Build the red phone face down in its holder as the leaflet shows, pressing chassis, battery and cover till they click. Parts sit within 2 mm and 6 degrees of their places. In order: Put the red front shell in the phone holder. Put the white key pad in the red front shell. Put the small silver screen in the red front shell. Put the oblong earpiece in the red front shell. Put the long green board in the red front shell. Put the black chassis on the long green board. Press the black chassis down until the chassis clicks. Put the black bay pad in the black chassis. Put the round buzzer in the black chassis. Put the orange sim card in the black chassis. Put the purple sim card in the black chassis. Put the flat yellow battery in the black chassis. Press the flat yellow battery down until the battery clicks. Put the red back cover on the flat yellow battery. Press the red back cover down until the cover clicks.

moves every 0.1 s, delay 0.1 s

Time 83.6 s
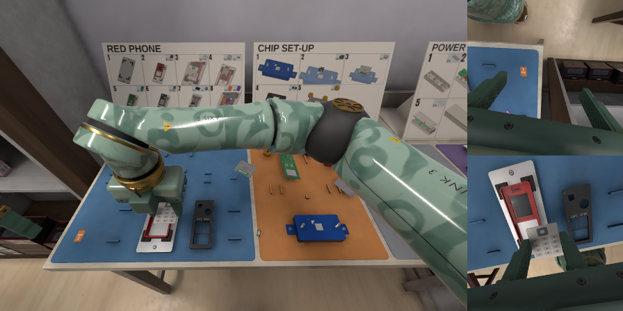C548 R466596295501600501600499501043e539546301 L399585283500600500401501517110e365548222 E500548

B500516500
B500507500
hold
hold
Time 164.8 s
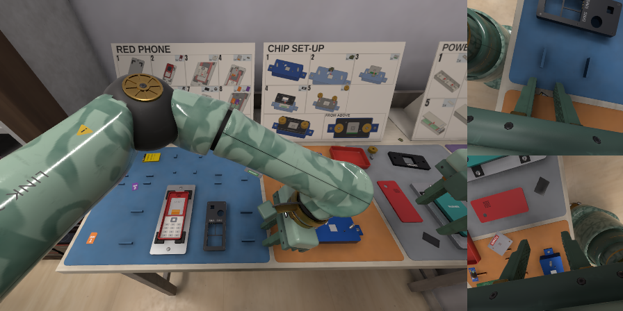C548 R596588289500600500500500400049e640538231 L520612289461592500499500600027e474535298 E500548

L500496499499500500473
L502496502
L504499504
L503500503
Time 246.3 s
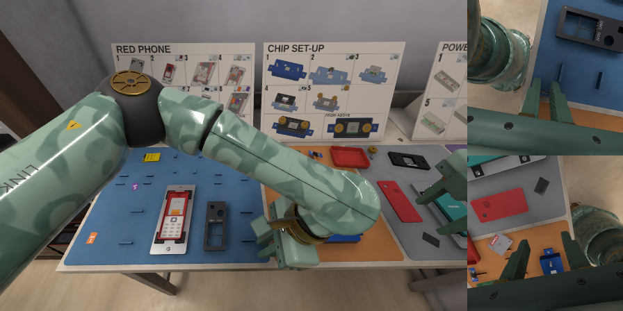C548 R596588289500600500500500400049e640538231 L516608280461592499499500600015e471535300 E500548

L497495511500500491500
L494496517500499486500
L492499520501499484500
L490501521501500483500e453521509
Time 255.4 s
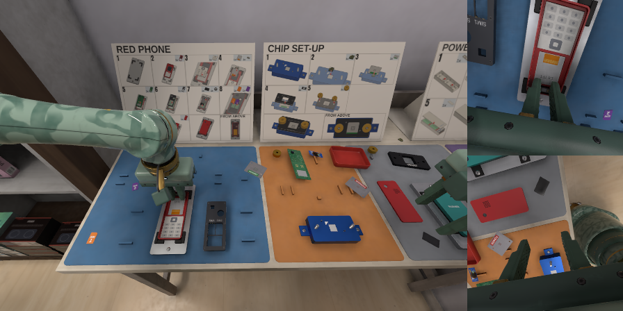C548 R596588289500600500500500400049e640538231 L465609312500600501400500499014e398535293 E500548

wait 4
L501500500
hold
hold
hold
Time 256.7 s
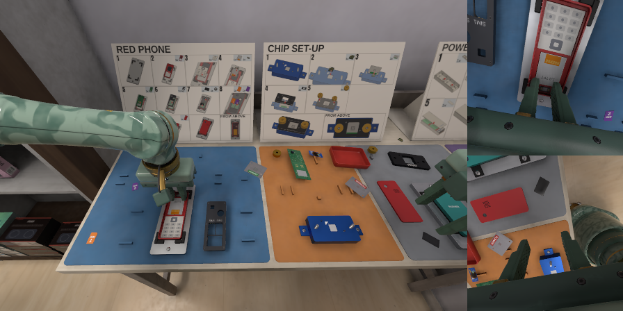C548 R596588289500600500500500400049e640538231 L466609312500600501400500499019e398535293 E500548

L500491500
L500487500
L500485499
L500489499
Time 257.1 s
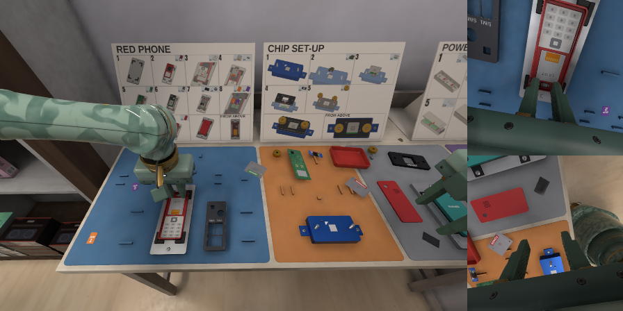C548 R596588289500600500500500400049e640538231 L466605312500600501400500499019e398533293 E500548

L500494500
hold
hold
hold
R492501510500500500497 L499487499
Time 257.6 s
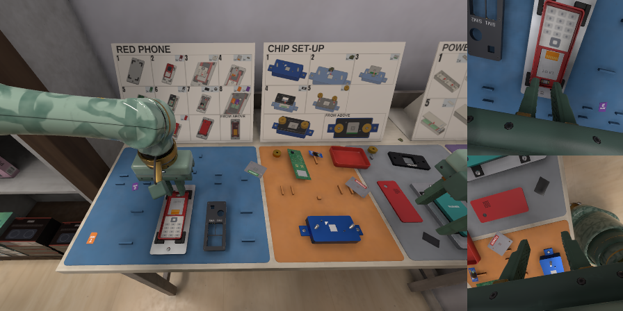C548 R596588289500600500500500400049e640538231 L466603312500600501400500499019e398531292 E500548

R483503523 L497473499
R476504533500500500495 L487465496
R472504538500500500490 L475467491
R470504540 L464477485
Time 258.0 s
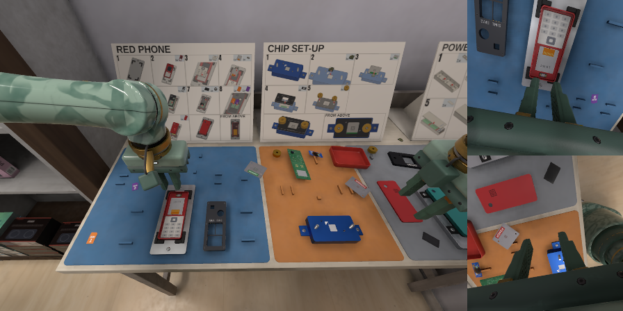C548 R590589297500600500500500400040e638541243 L463594312500600501400500499019e395525289 E500548

R470505541501500500495 L457488482
R470505542 L453495481
R470505541501500500495 L452496481
R470505541 L452497480
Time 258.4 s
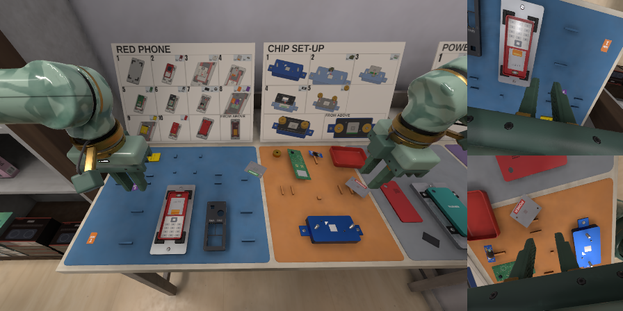C548 R578592315500600500500500400031e630545265 L446587305501600502400501499019e380524275 E500548

R469505542 L452498480
R469505542 L452499480499499501500
R470505542500500501500 L452499481
R471505542 L454500482499500501500
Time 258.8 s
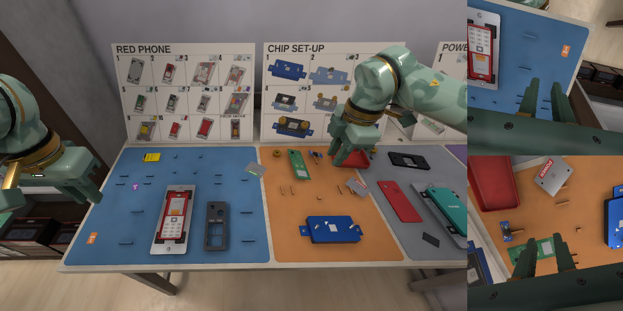C548 R565594332500600500500500400026e617548283 L426586297501600501400501499019e367531253 E500548

R471506541 L458501483
R473512537 L467502487
R478518531 L478501491
R487522520 L489501495
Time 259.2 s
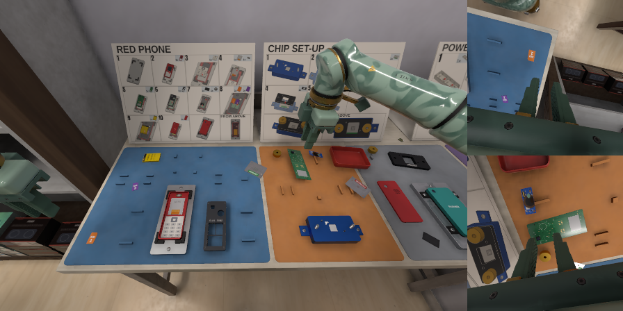C548 R553598349500600499500499400026e600548295 L410586290501600501400501499019e363539234 E500548

R495520510
R500512503
L500499499
hold
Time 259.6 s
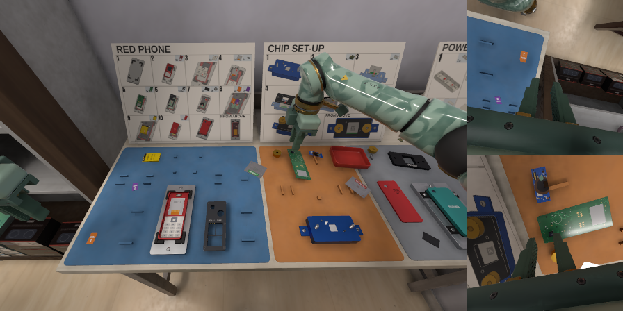C548 R549606355500600499500499400026e593552298 L407587289500600500400500499019e363540232 E500548

hold
R501501498500499504496
R501503496500498509492
R501504495500498513500
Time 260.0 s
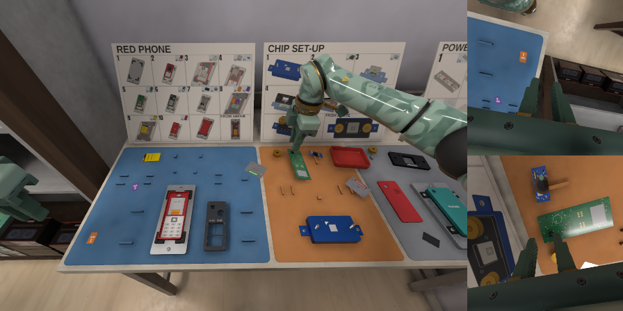C548 R549606354498600500501500400022e595553297 L406587289500600500400500499019e363540232 E500548

R500504495500497514500
R500504496500497512500
R500505497500498509500
R499508497
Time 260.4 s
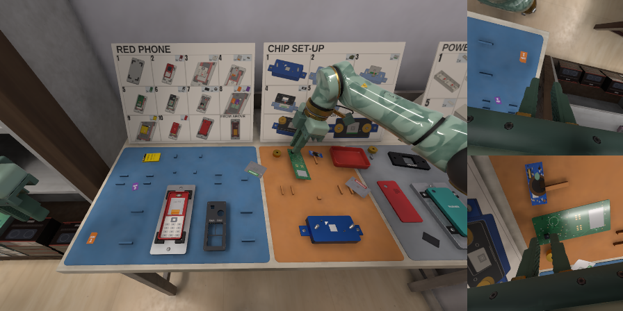C548 R549608353480598499504500400018e600558293 L406587289500600500400500499019e363540232 E500548

R499510498500500502500
R499508499
R499502500
hold
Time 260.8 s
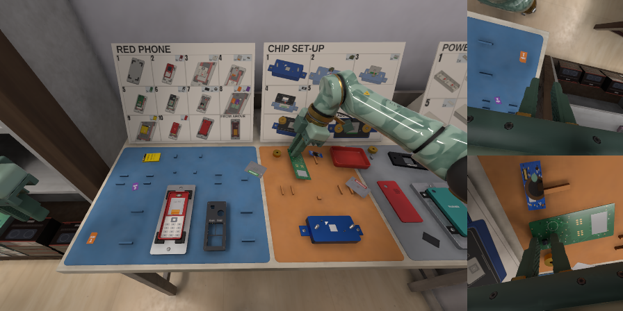C548 R549612352475597499505500400017e601561291 L406587289500600500400500499019e363540232 E500548

hold
R500500499500500500496
hold
R500500500500500500497
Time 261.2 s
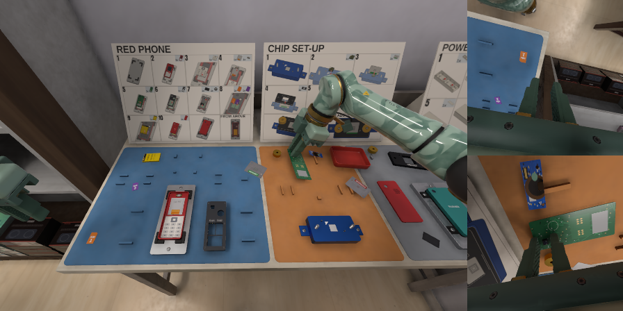C548 R549612352475597499505500400013e601561292 L406587289500600500400500499019e363540232 E500548

hold
R500499500500500500497
hold
hold
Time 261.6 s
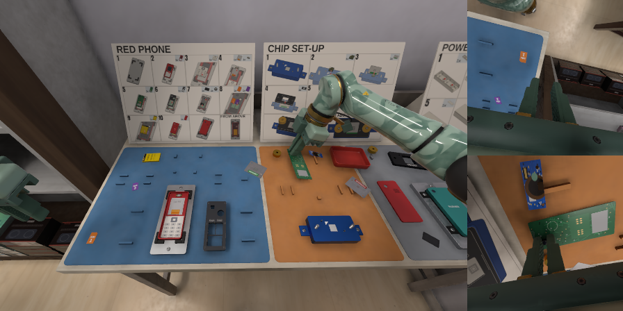C548 R549612352475597499505500400008e601561292 L406587289500600500400500499019e363540232 E500548

R501493499
R501486499500500500497
R500484500500500500506
R499487499
